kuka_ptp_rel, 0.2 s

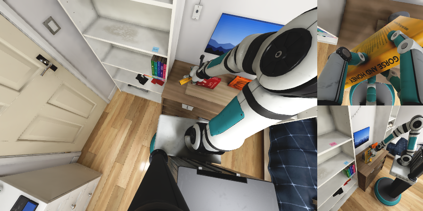R joints -2 6 142 29 1 117, 516 16 262, 52 2 -85, -68 -59 -43, 33, tips 0 -20 144, 62 -22 152, 13 23 146, -13 23 147, -63 -21 152. Torso joints 745. Base. Camera -3 195 905, 36 6 -93, 16 -99 0

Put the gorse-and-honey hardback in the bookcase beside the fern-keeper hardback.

PTP_REL {A1 -8.12, A2 2.78, A3 0.45, A4 14.55, A5 -6.72, A6 -11.50}
GRIP(17.6)
